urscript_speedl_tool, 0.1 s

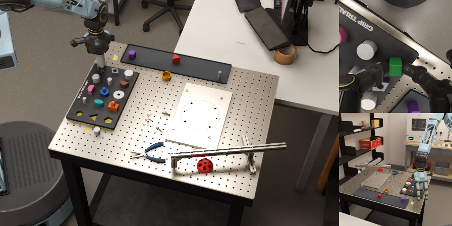R -262 1452 1476, -1 100 2, -24 -2 97, 17, tips 0 -21 176, 30 94 176, 0 19 177, -30 99 175. Base. Camera 2383, 1 76 64, 100 -1 0

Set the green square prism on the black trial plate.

speedl(in_tool([0.000, -0.004, 0.023, 0.00, 0.00, 0.00]), a=5)
rq_move(251)
set_thumb([0.000, 0.000, 0.000])
set_index([0.000, 0.000, 0.000])
set_middle([0.000, 0.000, 0.000])
set_ring([0.000, 0.000, 0.000])
set_base([0.000, 0.000, 0.00])
